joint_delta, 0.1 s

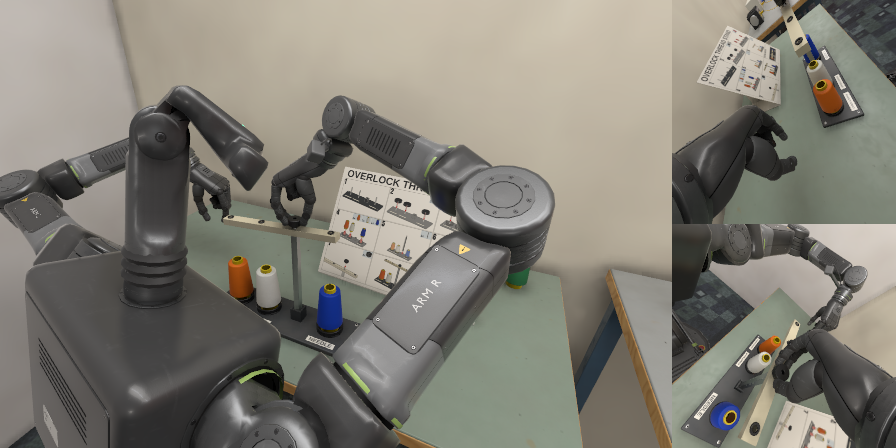R joints 135 14 -89 88 140 -68 -36, 400 99 1008, 0 0 -100, -34 94 0, 20, tips 13 28 124, 24 62 125, 6 64 125, -10 43 56, -22 42 51. L joints 55 97 -23 107 127 -78 -45, 405 400 908, 0 0 -100, -50 87 0, 17, tips 15 -25 124, 15 -70 126, 6 -43 74, -9 -40 66, -21 -39 59. Torso joints 125. Base. Camera -30 -364 1333, 68 56 -47, 64 -77 1

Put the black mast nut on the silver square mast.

R619531401604450655776485t503516495i498492498m499494498r500500500l500500500 L501501501499501499499499t500501500i500500499m500500500r500500499l500500500 B500500500
